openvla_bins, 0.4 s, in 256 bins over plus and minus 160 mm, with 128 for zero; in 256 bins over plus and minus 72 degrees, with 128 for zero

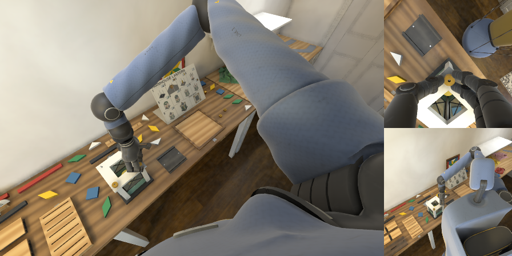R -251 168 760, 0 63 77, 1 77 -63, 13, tips 0 -19 176, 15 17 178, -15 17 177. Base. Camera 900, 0 -64 -77

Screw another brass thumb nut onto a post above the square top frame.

130 129 128 128 175 186 1 128 128 128 128 128 128 128 127 128 128 128 128
